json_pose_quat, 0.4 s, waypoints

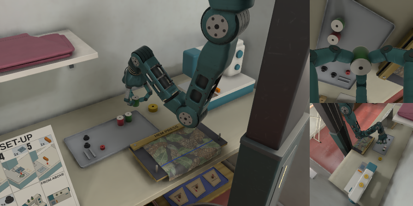R 436 14 149, 1 1 -100, -96 29 -1, 26, tips 0 -22 135, 18 10 136, -18 11 136. Base. Camera -260 671 771, 56 -62 -55, -75 -66 -2
{"arm": {"position": [0.436, 0.014, 0.149], "rotation": [0.007, -0.596, 0.803, 0.000], "gripper": 0.026, "thumb": [0.000, -0.022, 0.135], "index": [0.018, 0.010, 0.136], "middle": [-0.018, 0.011, 0.136]}, "base": [0.000, 0.000, 0.000]}

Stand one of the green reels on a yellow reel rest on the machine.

{"arm": {"position": [0.458, -0.118, 0.213], "rotation": [0.004, -0.451, 0.893, -0.008], "gripper": 0.011, "thumb": [0.000, -0.016, 0.132], "index": [0.006, 0.004, 0.129], "middle": [-0.007, 0.004, 0.129]}}
